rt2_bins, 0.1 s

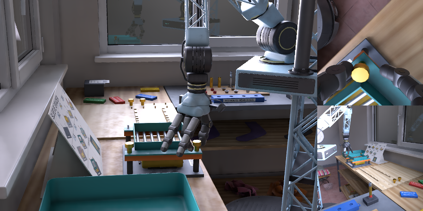R 216 568 121, 0 -1 -100, 28 96 -1, 42, tips 0 -39 177, 30 124 157, 0 26 178, -30 125 157. Base. Camera -201 1828 627, 38 -88 -28, -92 -40 0

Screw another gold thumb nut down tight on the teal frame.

0 131 120 128 128 128 131 204 128 130 128 128 128 128 128 128 128 128 128 128 128 128 128
